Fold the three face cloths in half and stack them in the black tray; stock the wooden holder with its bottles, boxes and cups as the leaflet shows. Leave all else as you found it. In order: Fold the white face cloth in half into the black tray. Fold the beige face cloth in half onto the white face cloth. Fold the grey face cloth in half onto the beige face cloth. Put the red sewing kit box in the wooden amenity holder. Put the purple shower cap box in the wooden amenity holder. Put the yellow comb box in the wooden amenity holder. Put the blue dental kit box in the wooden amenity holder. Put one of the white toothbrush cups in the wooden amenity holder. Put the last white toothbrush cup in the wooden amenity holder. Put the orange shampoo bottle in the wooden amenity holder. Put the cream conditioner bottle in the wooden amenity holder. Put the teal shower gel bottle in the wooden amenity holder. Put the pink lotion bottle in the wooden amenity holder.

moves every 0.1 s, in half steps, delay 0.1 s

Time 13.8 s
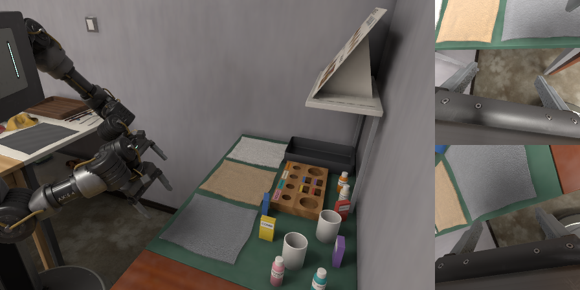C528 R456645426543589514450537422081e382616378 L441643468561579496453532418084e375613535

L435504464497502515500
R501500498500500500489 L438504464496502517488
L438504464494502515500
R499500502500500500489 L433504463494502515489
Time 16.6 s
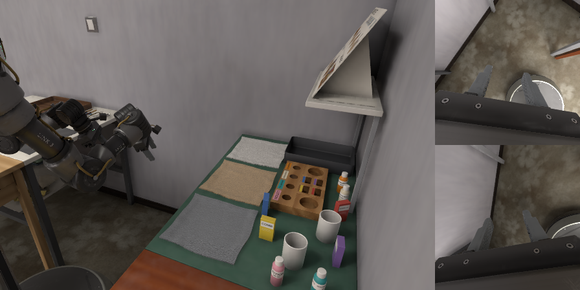C528 R429645515523589539513537408055e404616428 L382645511541589520512516402054e293627501

B500500568
B500500561
R501500498 B500500554
B500500545
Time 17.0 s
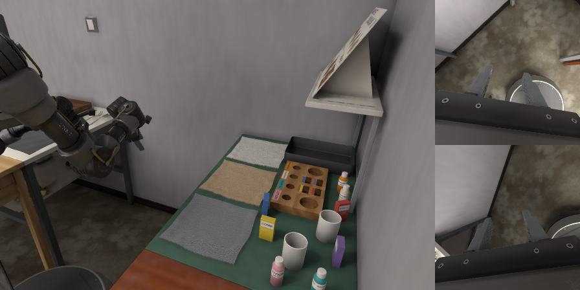C528 R413645533516589542529537412055e404616444 L367645520536589526529516406054e281627494

B500500536
R501500498 B500500527
B500500516
R502500497 L503500500 B501500506
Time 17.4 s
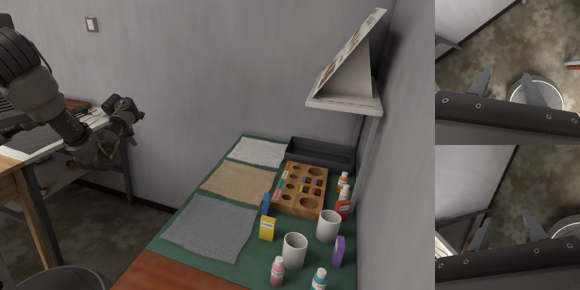C528 R406645539513589543535537414055e403616450 L361645523535589529536516408054e276627490

B508500501
B521500500
B536500500
R506506509 L504504508 B548500499
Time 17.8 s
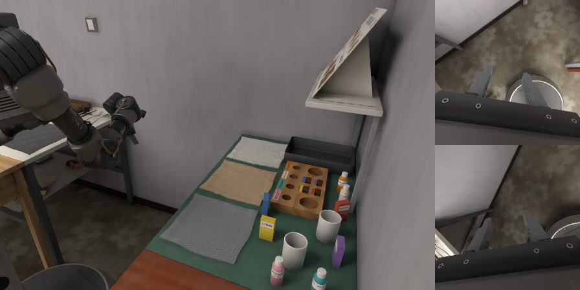C528 R412644547513589544536537414055e407616457 L368644531535589529536516408054e281627497

B556500499
B559500500
B558500500
B551500500
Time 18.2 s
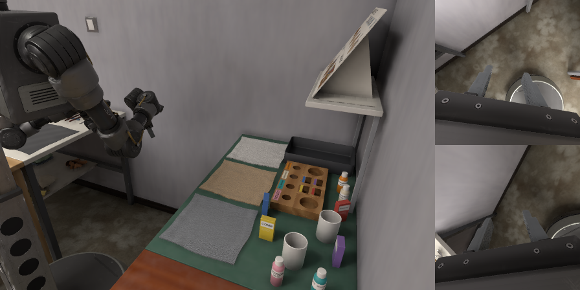C528 R428645567513589543535537414055e422616477 L383645552534589529536516408054e296627517

B542500500
B529500500
B514500500
B508500495
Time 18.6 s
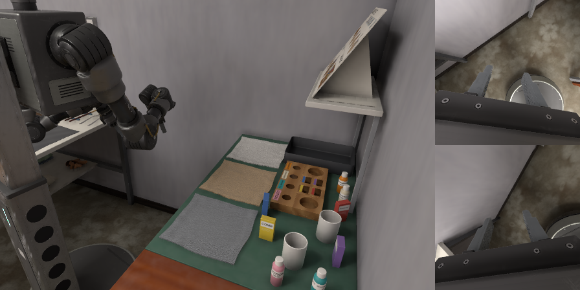C528 R435645576513589543535537414055e430616487 L390645561534589529535516408054e304627527

B514500486
B526499474
R508506506 B538499463
L511504508 B549498455
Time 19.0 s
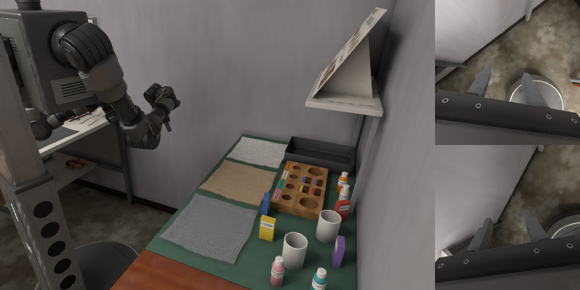C528 R451645578517589542528537411055e438616489 L405645566537589526528516405054e315627539

R506504502500502500500 L506502502 B556497448
B561497441
B563497441
B565496439
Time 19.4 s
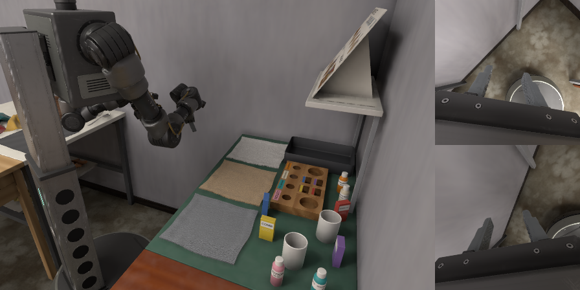C528 R482645578524589539513537408055e457616493 L434645574540589520513516402054e344627563

B562496441
B557497447
B550498455
B541498461
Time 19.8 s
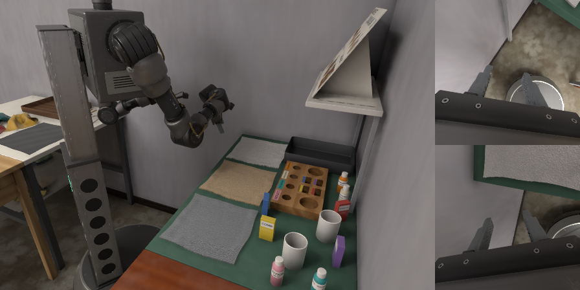C528 R515645574530589535498537407055e476616494 L467645578543589513496516401054e376627581

R496496499 B530499471
B518499484
R494496501
hold
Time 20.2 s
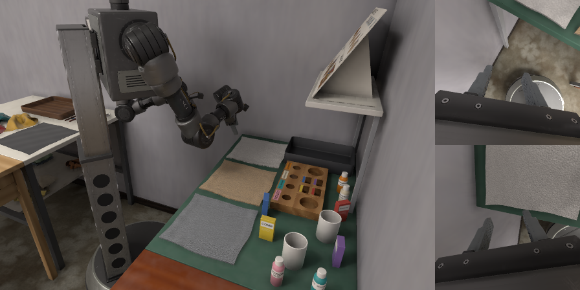C528 R526645572531589533493537407055e483616494 L479645578543589511491516402054e388627586

hold
R498498499500498500500
hold
hold
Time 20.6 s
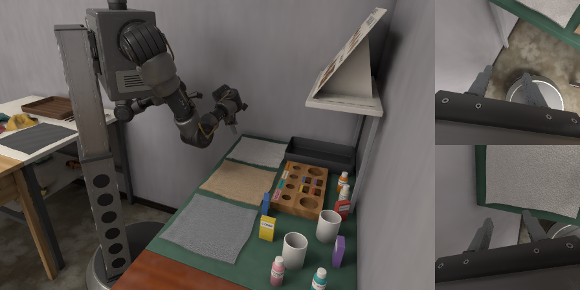C528 R525645571531589533493537407055e482616494 L478645577544589511491516402054e387627586

L499500502
hold
hold
hold
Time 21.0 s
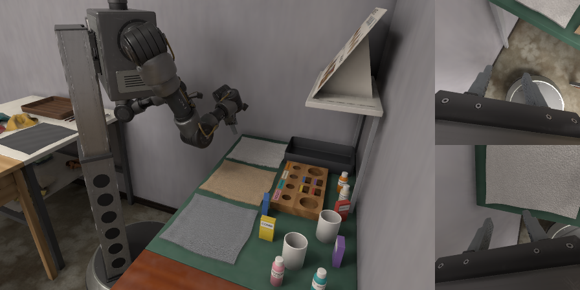C528 R525645571531589533493537407055e482616494 L478645578544589511491516402054e387627586

hold
B502500495
B505500484
B509500469
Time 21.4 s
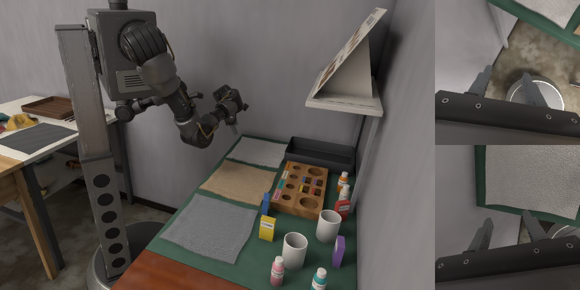C528 R527644569532589532491537407055e482616493 L480645576544589510489516402054e390627587

R504502498 B513499456
L504500498 B517499445
R502502497 L504500498 B520499438
B521499433
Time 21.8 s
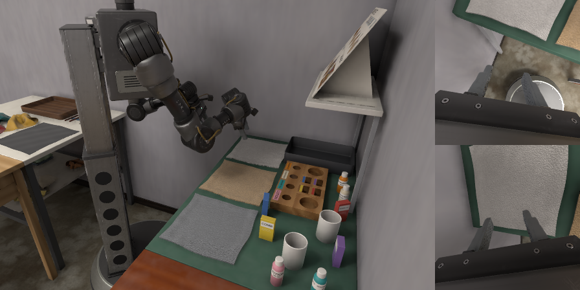C528 R541645550537589527476537410055e484616483 L496645566545589502473516405054e408627591

B521499430
B521499428
R500498497 B521499431
B518499439
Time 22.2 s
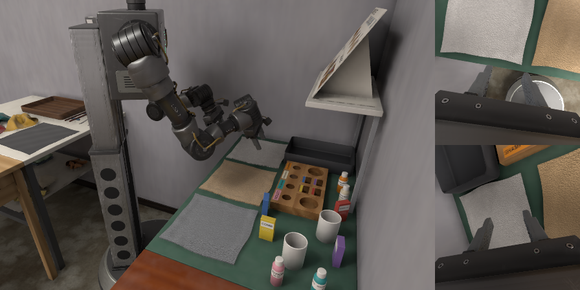C528 R555645521542589518456537418055e484616470 L515645546544589492451516414054e433627592

B515499449
R498498503 B512499460
B507500475
B503500490
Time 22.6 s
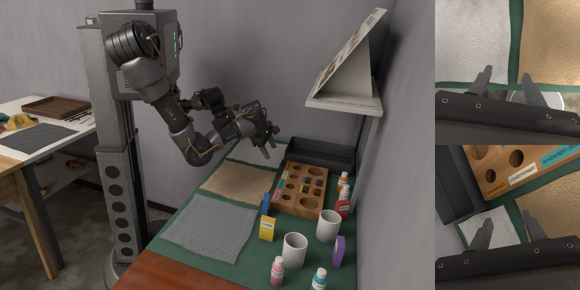C528 R559645508543589513448537423055e483616463 L521645537543589488443516419054e447627590

R498498503 L498500503 B506500507
B516500526
R504502505 B527501545
L508504503 B534502560
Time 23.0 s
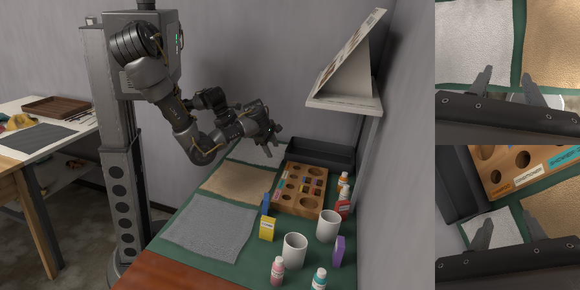C528 R567644520543589517455537419055e493616466 L527644545544589492451517415054e449627591

B536502563
B534502559
B528501550
B519501534
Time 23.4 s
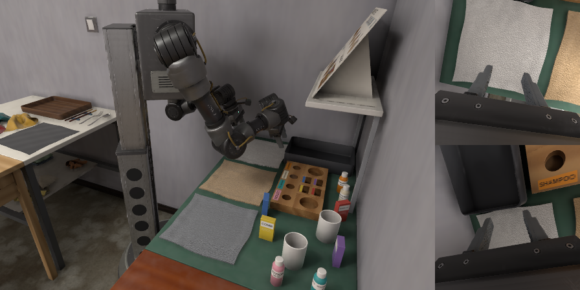C528 R579645543539589523468537412055e515616478 L536645561545589498464516408054e450627594

B508500516
R498498496 L498498496
hold
hold
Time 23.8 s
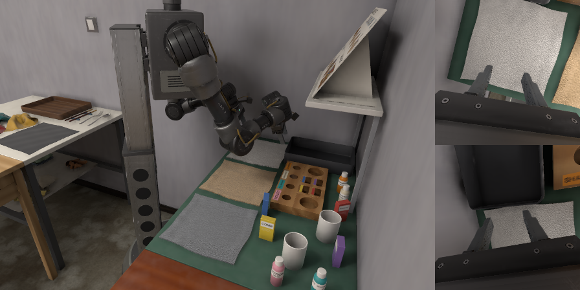C528 R580645545539589524470537412055e519616481 L536645563545589499466516407054e450627594

hold
hold
hold
hold
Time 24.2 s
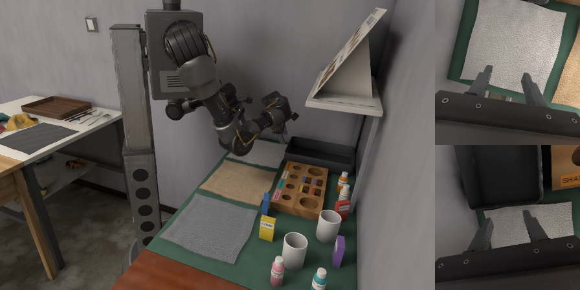C528 R580645545539589524470537412055e518616481 L536645563545589499466516407054e450627594

hold
hold
hold
hold
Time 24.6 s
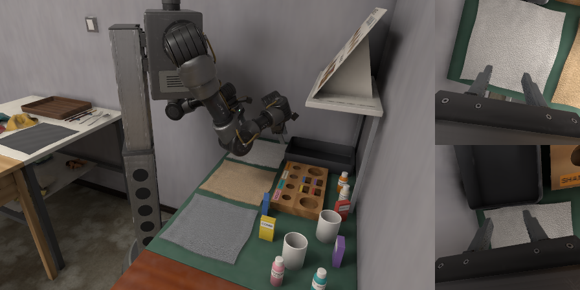C528 R580645544539589524470537412055e518616481 L536645563545589499466516407054e450627594

Re514492500
Re527486500
Re531484497
R499510504495500507500 L498508506500500507500
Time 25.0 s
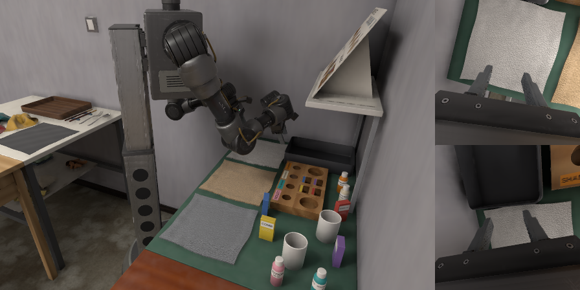C528 R580645544539589524470537412055e523614480 L536645563545589499466516407054e450627594

R496524512491502516500 L494522513501500516500
R492532519488502521500 L489532516501502523500
R490534518487502522500 L489536519502502526500
R490536515486500524500 L492528514499502522500
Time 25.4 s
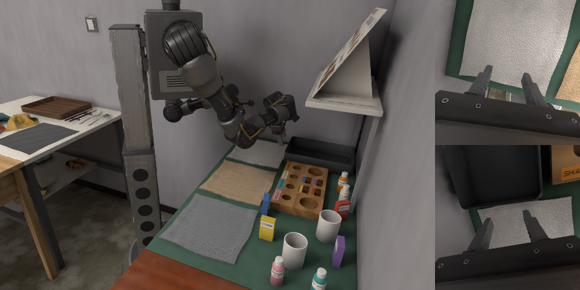C528 R579650547527595517465526410055e524610490 L534650566532595499463511408054e448627583

R493536510486502524500 L495514507501500513500
R495528507489502516500
hold
R499502502499500502500 L500500500
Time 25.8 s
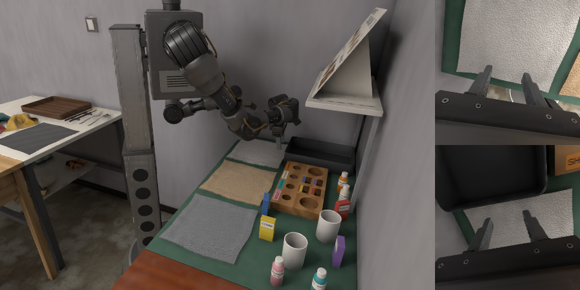C528 R578656549516598509462515409055e527606494 L534652567527596499462510408054e449627580

hold
hold
R500498500 L500498500
R500488500e494492501 L500488500e499488502
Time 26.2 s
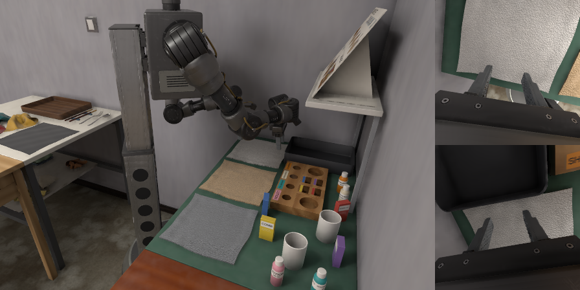C528 R578656549516598509462515409055e527606495 L534652566527596499462510408054e449627581

R499472502e496474499 L500472500e499472502
R498458499e498460499 L500460500e499458502
R498458499e501458498 L500460500e499458502
R498468499e501468498 L500468500e499468502
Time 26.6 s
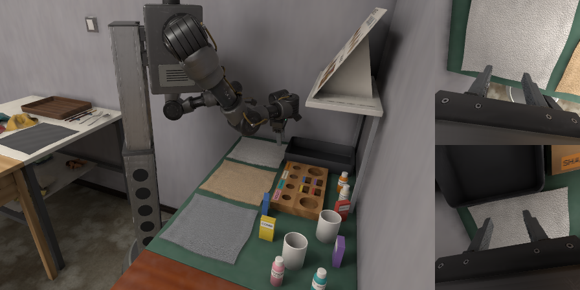C528 R577649549516598509462515409055e527599495 L534645566527596499462510408054e449620581

Le499484502
hold
hold
hold
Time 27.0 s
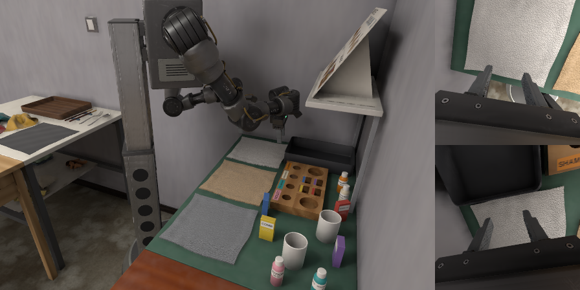C528 R577647549516598509462515409055e527597495 L534643567527596499462510408054e449617581

R500502500 L497502500
R500516500498500503500e505500493 L496522502500500503500
R499530502495500507500e510500490 L494544505501502508500
R499540502494500508500 L494554505499502512500
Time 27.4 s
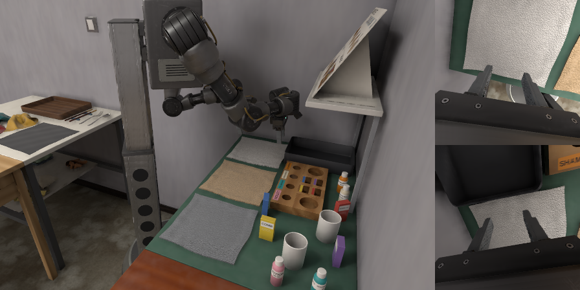C528 R577650549513599508461512409055e528597494 L533648567524597500462509408054e449618582

R499540502494500508500 L495554507499502512500
R500540500494500508500 L495550504500500510500
R499540502494500508500 L498546503502500511500
R498540499496500509500 L496544502501500516500
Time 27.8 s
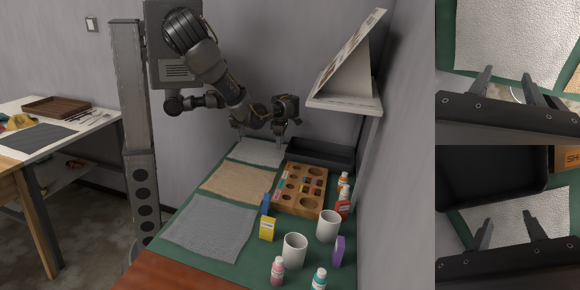C528 R577659549507600503461506408055e532595493 L532658568516599500461506408054e450618584

R498538499497500508500 L499542502499500519500
R500538500497500508500 L500540500501500520500
R500536500497500508500 L501534498501500520500
R500522500498500506500 L500522500501500513500
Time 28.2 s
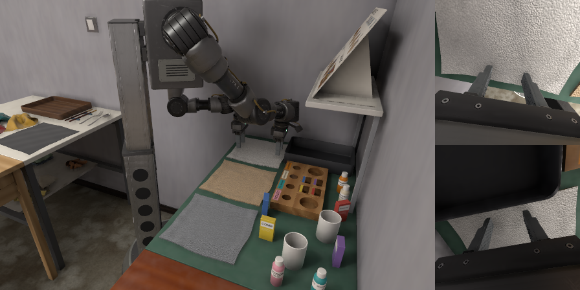C528 R577667549501600500460501408055e536591494 L532667568502600500460501408054e456618581

R500508500
hold
hold
hold
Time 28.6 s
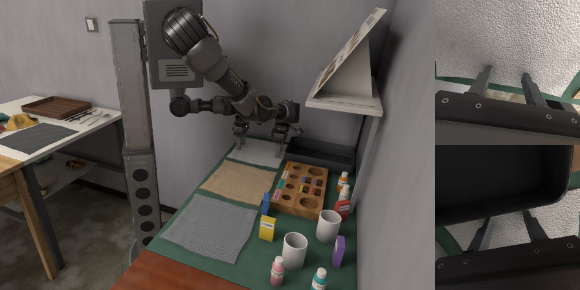C528 R577668549500600500460500408055e536590495 L532668568500600500460500408054e457618581

R500502500
R500504500 L500502500
R500506500 L500504500
R500506500 L500506500
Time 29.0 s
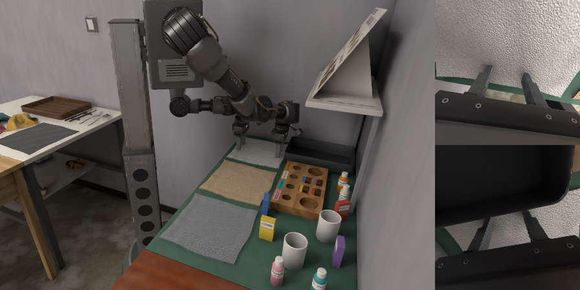C528 R577669549500600500460500408055e536590495 L532668568500600500460500408054e457618581

R500506500 L500506500
R500506500 L500506500
L500506500
R500506500
hold
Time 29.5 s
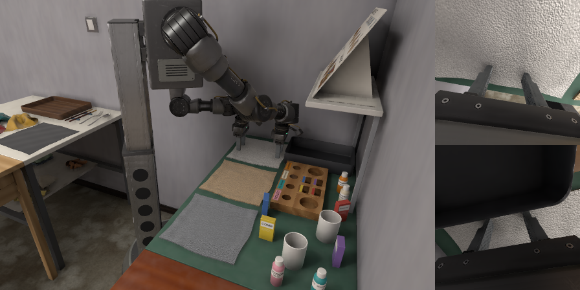C528 R577669549500600500460500408055e536590495 L532669568501600500460500408054e457618582

hold
R500506500500500500493 L500506500500500500494
hold
L500504500
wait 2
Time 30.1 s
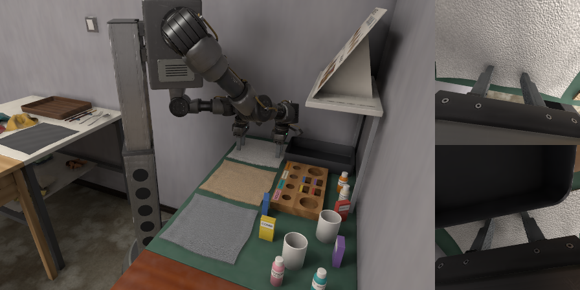C528 R577669549500600500460500408049e536590495 L532669568501600500460500408049e457618582

hold
R500506500502500501496 L502506501500500500495
hold
hold
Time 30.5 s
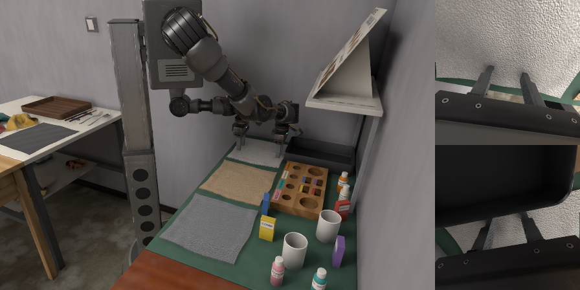C528 R577669549500600501461501408046e536590495 L532669568501600500460500408045e457618582

hold
R500506500500502500493 L500504500500500500494
hold
hold
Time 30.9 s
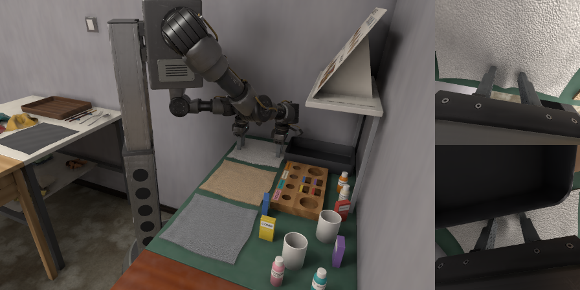C528 R577669549500600500460500408040e536590495 L532669568501600500460500408040e457618581

hold
R498506499500500500495 L502506501500500500495
hold
hold
R500508500
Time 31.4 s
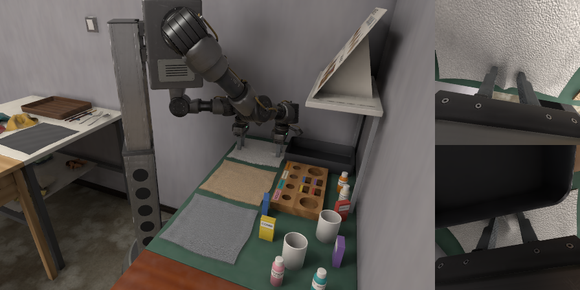C528 R577669549501600500460501408036e536591495 L532669568501600500460500408036e457618581

R500508500499500502495 L500504503500500500494
R500506500
hold
L502506501
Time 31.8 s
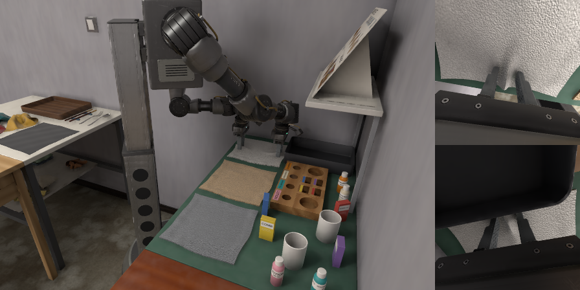C528 R577669549500600500460500408032e536590495 L532669568501600500460500408031e457618581

R498506499500500500494 L502506501502500501495
hold
hold
hold
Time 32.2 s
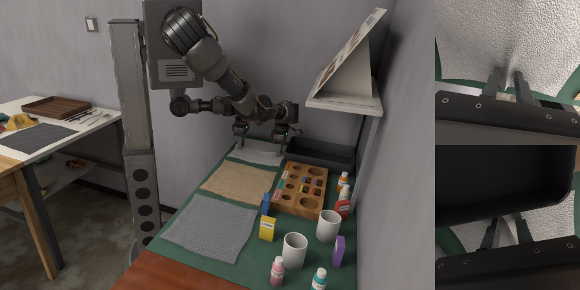C528 R577669549500600500460500408027e536590495 L532669568500600500460500408027e457618582

R498508499500500500495 L499504502500500500494
hold
L500506503
R500506500
R500506500500500503494 L500506503500500500495
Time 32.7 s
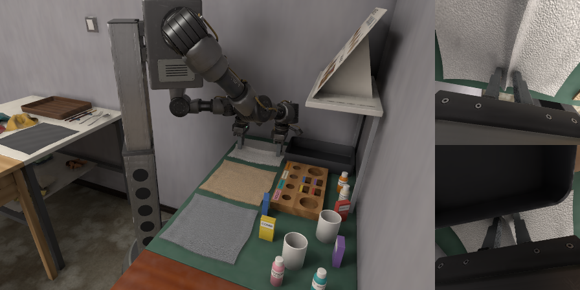C528 R577669549501600500460500408023e536590495 L532669568500600500460500408022e457618581

hold
hold
hold
R498508499500500500495 L499504502500500500494
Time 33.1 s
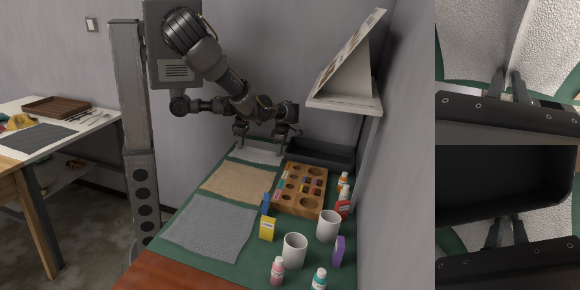C528 R577669549500600500460500408018e536590495 L532669568501600500460500408018e457618581

hold
R498506499 L500506500
hold
R498506499500500500495 L500506503500500500496
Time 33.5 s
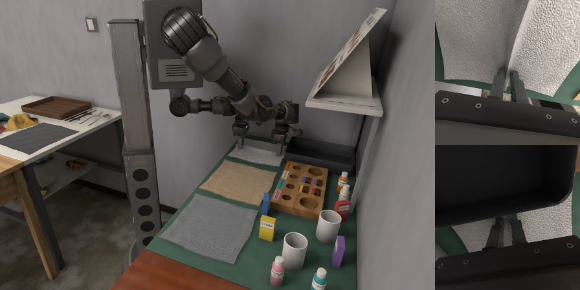C528 R577669549500600500461500408014e536590495 L532669568501600500460500408013e457618582

hold
hold
R498508499
R498508499499502502497 L500504500502500501497
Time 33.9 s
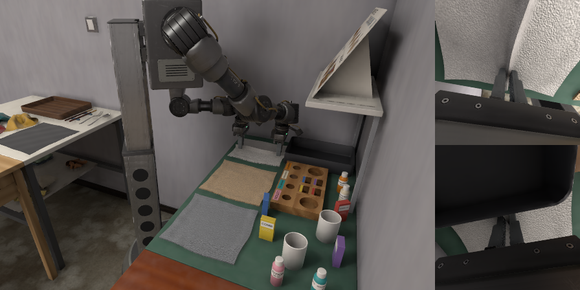C528 R577669549500600501461501408009e536591495 L532669568501600500460500408009e457618581

hold
R500506500 L500506500
hold
hold
R500506500500500500490 L500506500500500500490
